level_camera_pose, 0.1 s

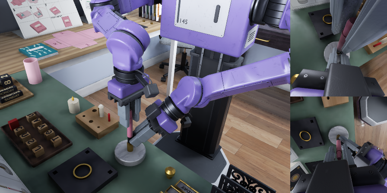R -31 395 491, 0 100 0, 69 0 72, 25. L -16 470 493, -73 67 -15, -21 0 98, 12. Base. Camera 528, 1 55 83, 100 -3 0
R492599373500600500569500572025 L496617373427567485479500598012 B500500500

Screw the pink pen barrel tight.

R492599373500600500568500573025 L496617373427567485479500598000
